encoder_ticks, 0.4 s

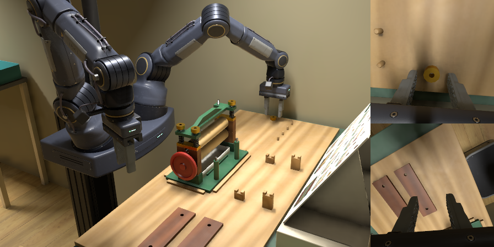R joints -11 14 -34 94 -12 68 -85, 417 -384 217, 0 1 -100, -92 39 0, 41. L joints -12 57 -68 86 43 57 32, 477 429 44, 0 -1 -100, -100 0 0, 45. Torso joints 553. Base. Camera 995 -989 691, -50 76 -42, 84 54 -5
1920,2203,1665,3114,1916,2821,1085,41,1910,2693,1270,3030,2538,2697,2412,45,553,0,0,2048

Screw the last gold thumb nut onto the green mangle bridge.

1920,2202,1665,3114,1915,2821,1085,41,1924,2709,1286,3028,2546,2679,2405,45,553,0,0,2048
